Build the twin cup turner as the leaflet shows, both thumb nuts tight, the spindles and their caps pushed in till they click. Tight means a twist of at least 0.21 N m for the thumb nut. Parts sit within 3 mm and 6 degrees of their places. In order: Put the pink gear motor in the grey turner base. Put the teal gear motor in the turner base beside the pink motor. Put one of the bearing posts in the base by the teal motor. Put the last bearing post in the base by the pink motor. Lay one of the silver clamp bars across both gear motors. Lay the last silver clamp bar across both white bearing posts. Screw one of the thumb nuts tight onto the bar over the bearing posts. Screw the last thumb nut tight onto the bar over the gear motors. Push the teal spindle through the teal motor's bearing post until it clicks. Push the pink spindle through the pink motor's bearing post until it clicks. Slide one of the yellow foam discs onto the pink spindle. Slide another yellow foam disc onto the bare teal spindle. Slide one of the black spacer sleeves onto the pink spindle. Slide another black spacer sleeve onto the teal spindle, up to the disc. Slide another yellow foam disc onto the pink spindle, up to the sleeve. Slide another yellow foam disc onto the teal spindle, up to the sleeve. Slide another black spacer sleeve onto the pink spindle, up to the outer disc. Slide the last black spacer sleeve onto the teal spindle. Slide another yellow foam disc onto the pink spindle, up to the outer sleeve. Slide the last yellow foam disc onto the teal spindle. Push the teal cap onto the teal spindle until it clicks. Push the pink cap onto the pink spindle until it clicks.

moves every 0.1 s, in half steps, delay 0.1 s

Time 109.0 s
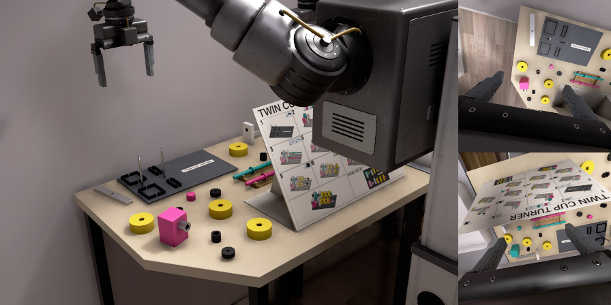C525 R550582562500600500420500440110e603476573 L441582537500600500580500560110e454503477

hold
R500494500 L500494500
R500482500e500482500 L500482500e500482500
R500466500e499464501 L500466500e500464500
R501452499e500452500 L501450499e500452500
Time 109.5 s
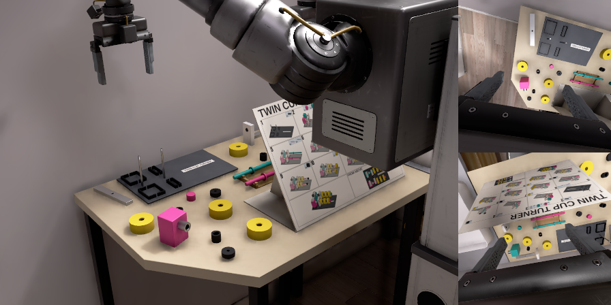C525 R549579562500600500420500440110e603472573 L441578537500600500580500560110e454499477

R501444499e506450497 L501444499e503450500
R500444500e506450497 L501444499e503450500
R500452500e501454499 L500452500e501454501
R500458500e500456500 L500458500e500458500
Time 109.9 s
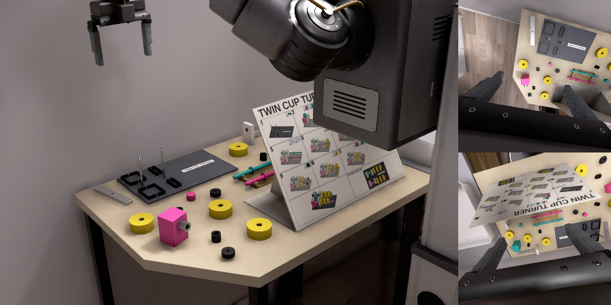C525 R550568562500600500420500440110e604462573 L441567537500600500580500560110e455489476

R500458500e500458500 L499458501e500458500
R500460500e499458501 L500460500e499458501
R500470500e491462505 L501470501e496464501
L503486500
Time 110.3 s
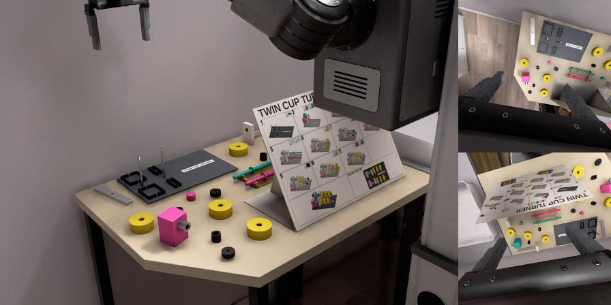C525 R550560562500600500420500440110e604454573 L441560537500600500580500560110e454481477

hold
hold
R500498500
hold
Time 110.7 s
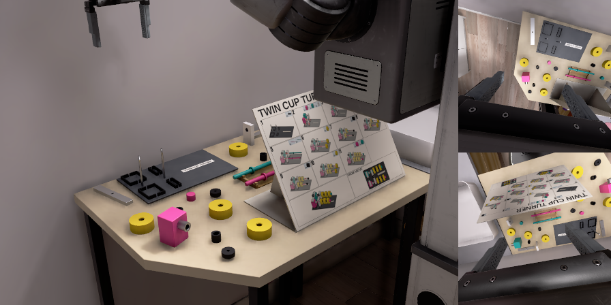C525 R549560562500600500420500440110e603453573 L441560537500600500580500560110e454480477

hold
B500500503
B500500509
B500500519
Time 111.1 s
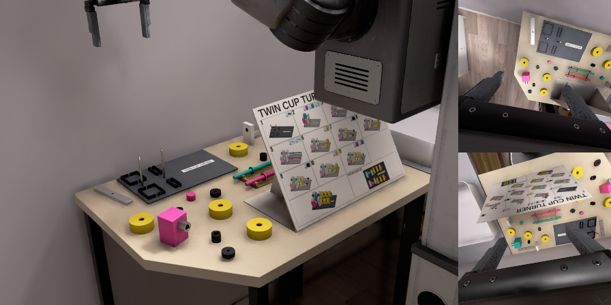C525 R549560562500600500421500439110e602453573 L441559536500600500579500561110e454480475

L497500497 B500500530
B500500540
B500500549
R498498497 L499500496 B500500556
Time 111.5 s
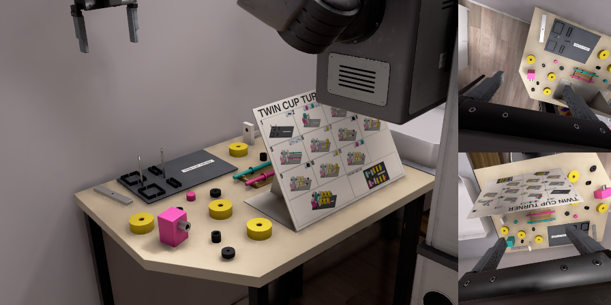C525 R540560557500600500428500431110e592453574 L435560519500600500572500569110e455480460

B500500563
L501498497 B500500570
B500500575
R501500497 B500500580
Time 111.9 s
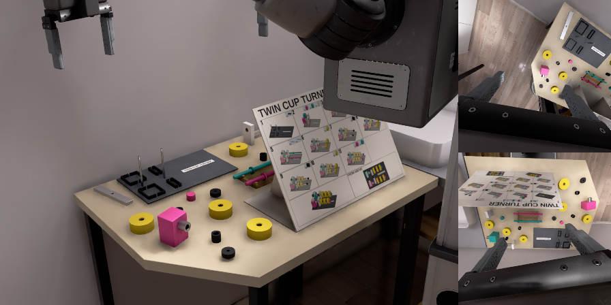C525 R525560545500600500443500418110e572453572 L430559487500600500557500582110e460480433

B500500583
B500500586
B500500585
B500500584
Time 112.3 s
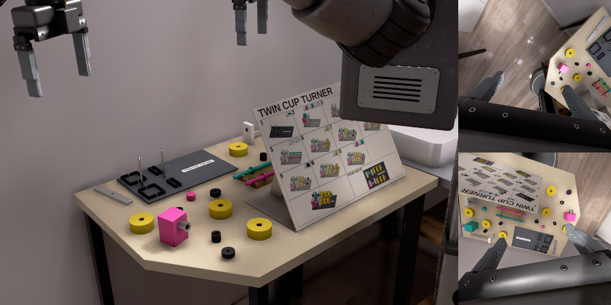C525 R510560526500600500464500407110e550453564 L431560447500600500536500593110e474480403

B500500584
B500500581
B500500576
B500500571
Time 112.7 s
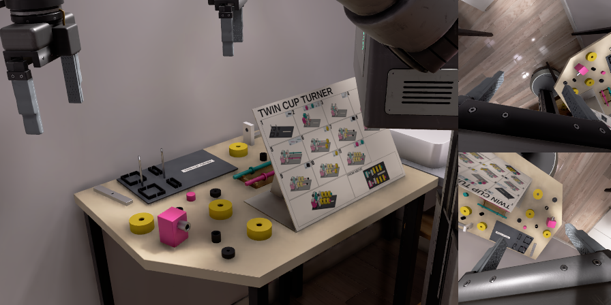C525 R500560506500600500487500401110e530453552 L442560411500600500513500599110e494480378

B500500565
B500500557
B500500548
L499500504 B500500540
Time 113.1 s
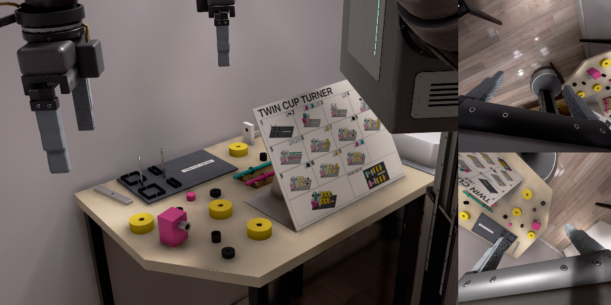C525 R497560491500600500502500400110e521453543 L454559389500600500498500600110e509480365

R499500504 B500500531
B500500521
L499498504 B500500511
R501500504
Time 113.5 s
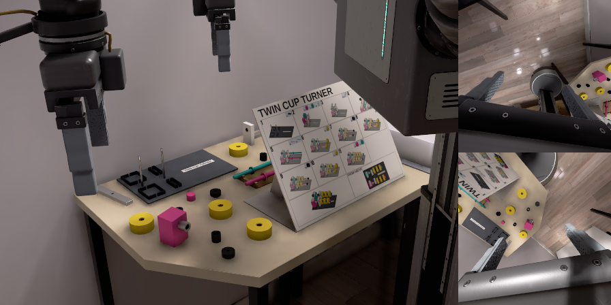C525 R496560483500600500511500401110e514453535 L462560378500600500490500599110e520480358

L499498504
hold
hold
hold
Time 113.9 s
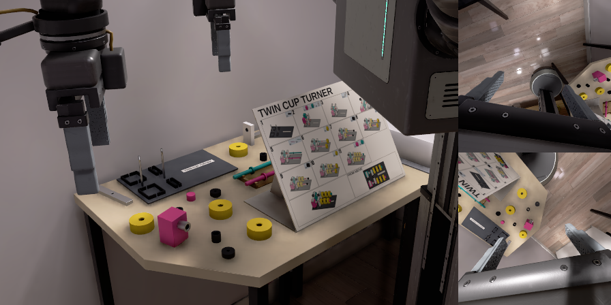C525 R496560484500600500511500401110e514453535 L461559378500600500490500599110e520480358

hold
E492500
E470499
E438499
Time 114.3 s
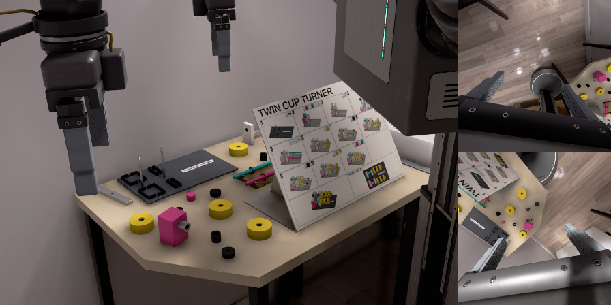C525 R496560484500600500511500401110e514453536 L461559378500600500490500599110e520480358

E404498
E376497
E356497
E347497
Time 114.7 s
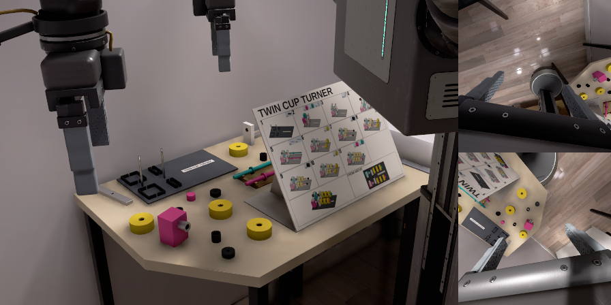C525 R496560484500600500511500401110e514453536 L461559378500600500490500599110e520480358

E351497
E367497
E394498
E430499
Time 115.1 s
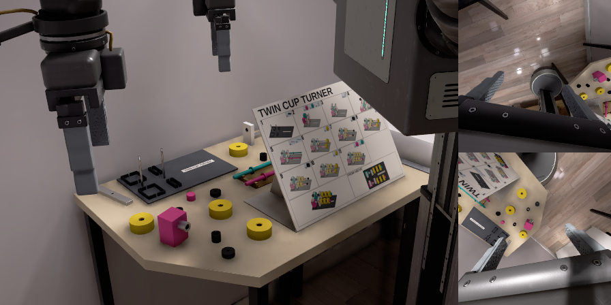C525 R496560484500600500511500401110e514453536 L461559378500600500490500599110e520480358

hold
hold
hold
hold
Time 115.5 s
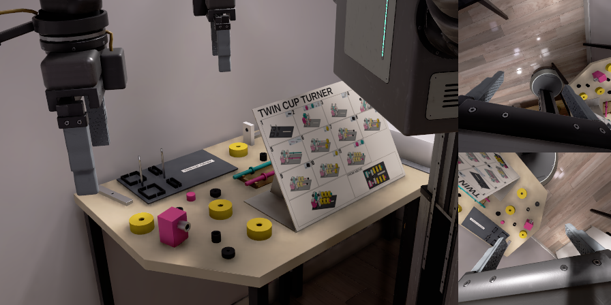C525 R496560484500600500511500401110e514453536 L461559378500600500490500599110e520480358

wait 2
R499502502500504500462
R495518503500522500500
R488534506500546500500
R481550508500566500500e448540502
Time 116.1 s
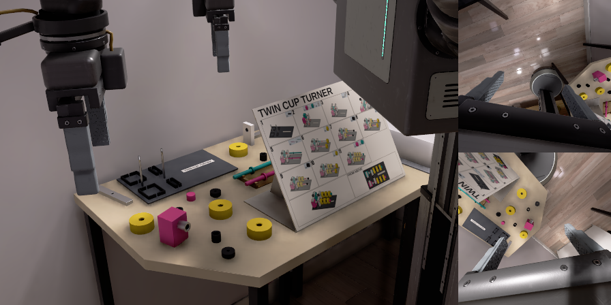C525 R495562484500600500501500400093e511455535 L462559378500600500490500599110e520480358

R476558511500580500500e438550505
R476564511500584500500e442552503
R476562511500584500500e452546496
R476562511499584502500e455548495
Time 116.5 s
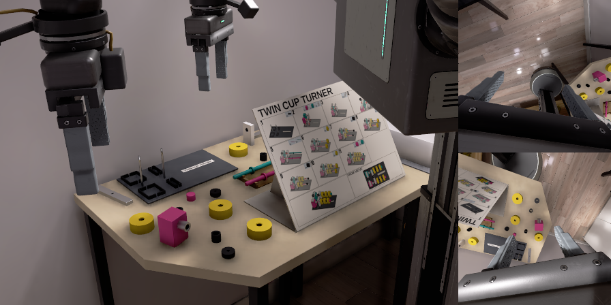C525 R491574486500600500449500414072e500465535 L461560378500600500490500599110e520480358

R477560510500584503500e445562508
R477560510500584500500
R476560511500584500500
R475562513500586500500
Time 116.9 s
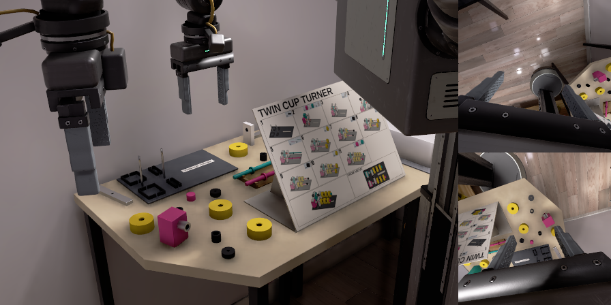C525 R486586488501600500410500457072e490477537 L462559378500600500490500599110e520480358

R476564511500584500500e456572514
R477562510500584500500e458576515
R477562510500584503500
R476562511500584503500
